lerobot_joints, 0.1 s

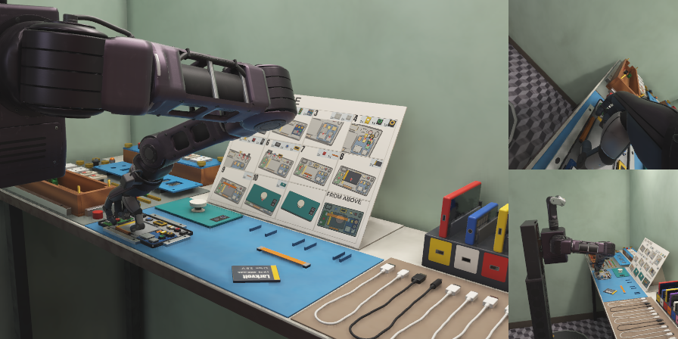R joints 83 11 -116 105 71 -28 8, 347 136 8, 0 0 -100, -8 100 0, 29, tips 13 10 91, 13 68 92, 5 36 62, -8 34 55, -18 32 50. Torso joints 641. Base. Camera -247 -711 387, 74 63 -24, 65 -76 3
{"j1.pos": 83.4, "j2.pos": 11.0, "j3.pos": -116.3, "j4.pos": 104.9, "j5.pos": 70.6, "j6.pos": -28.5, "j7.pos": 7.5, "grip.pos": 37, "thumb_x.pos": 13.4, "thumb_y.pos": 10.1, "thumb_z.pos": 90.7, "index_x.pos": 12.9, "index_y.pos": 68.0, "index_z.pos": 91.5, "middle_x.pos": 5.4, "middle_y.pos": 36.4, "middle_z.pos": 62.4, "ring_x.pos": -8.1, "ring_y.pos": 33.8, "ring_z.pos": 55.2, "little_x.pos": -17.8, "little_y.pos": 32.5, "little_z.pos": 49.6, "t1.pos": 640.8, "forward.pos": 0.0, "left.pos": 0.0, "turn_left.pos": 0.0}

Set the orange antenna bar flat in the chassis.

{"j1.pos": 83.6, "j2.pos": 11.0, "j3.pos": -116.2, "j4.pos": 104.7, "j5.pos": 72.4, "j6.pos": -28.6, "j7.pos": 7.3, "grip.pos": 39, "thumb_x.pos": 12.6, "thumb_y.pos": 9.5, "thumb_z.pos": 90.8, "index_x.pos": 12.9, "index_y.pos": 70.0, "index_z.pos": 91.5, "middle_x.pos": 5.5, "middle_y.pos": 36.4, "middle_z.pos": 62.6, "ring_x.pos": -8.1, "ring_y.pos": 33.7, "ring_z.pos": 55.2, "little_x.pos": -17.2, "little_y.pos": 32.5, "little_z.pos": 49.7, "t1.pos": 640.8, "forward.pos": 0.0, "left.pos": 0.1, "turn_left.pos": 0.0}
